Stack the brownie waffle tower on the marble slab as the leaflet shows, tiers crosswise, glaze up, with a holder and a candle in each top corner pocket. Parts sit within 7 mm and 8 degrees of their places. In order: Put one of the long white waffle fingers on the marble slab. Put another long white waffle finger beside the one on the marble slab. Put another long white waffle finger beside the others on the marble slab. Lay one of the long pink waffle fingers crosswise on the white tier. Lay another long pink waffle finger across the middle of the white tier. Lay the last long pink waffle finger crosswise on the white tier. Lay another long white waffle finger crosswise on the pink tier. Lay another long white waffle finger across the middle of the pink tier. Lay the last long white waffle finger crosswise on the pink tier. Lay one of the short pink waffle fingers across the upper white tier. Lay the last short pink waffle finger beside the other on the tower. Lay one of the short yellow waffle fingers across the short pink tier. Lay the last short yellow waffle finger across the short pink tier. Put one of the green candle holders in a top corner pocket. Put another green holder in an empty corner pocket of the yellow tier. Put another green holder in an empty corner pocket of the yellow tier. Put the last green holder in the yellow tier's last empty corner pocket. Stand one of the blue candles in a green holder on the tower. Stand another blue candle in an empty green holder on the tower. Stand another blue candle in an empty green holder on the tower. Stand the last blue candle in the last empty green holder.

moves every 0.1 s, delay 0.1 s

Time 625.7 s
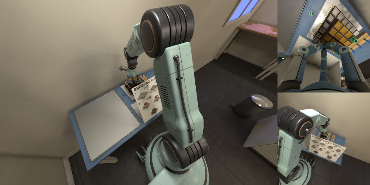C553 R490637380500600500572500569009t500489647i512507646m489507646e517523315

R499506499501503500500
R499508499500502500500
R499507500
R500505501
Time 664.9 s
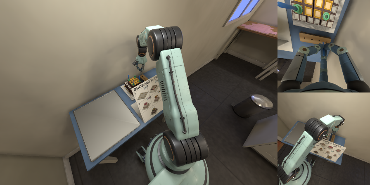C553 R504633414498600504468496595001t500491646i508504647m493504647e523540335

R469492472498511500500
R476503484499508500500
R487506493
R495502498499501500500
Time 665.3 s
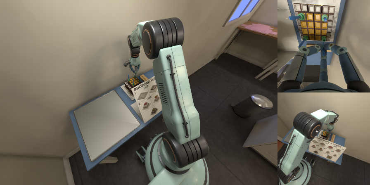C553 R493630404500600503482497598001t500491646i508504647m493504647e518532326

hold
hold
hold
R500502501
R501503502
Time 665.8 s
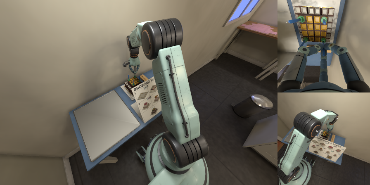C553 R492631403500600502482498598001t500491646i508504647m493504647e518532326

R501503501
R500503500
R500504500
R500504500
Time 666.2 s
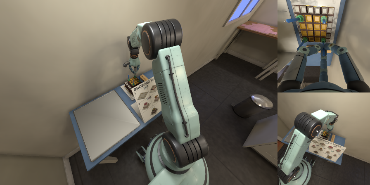C553 R492632404500600502482498598001t500491646i508504647m493504647e518533327

R500505500
R500506500
R500506500
R500505500
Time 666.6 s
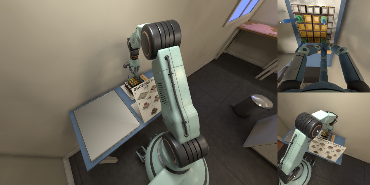C553 R492634404500600502482498598001t500491646i508504647m493504647e517534328

R500503500
Ri493495495m508495494
hold
hold
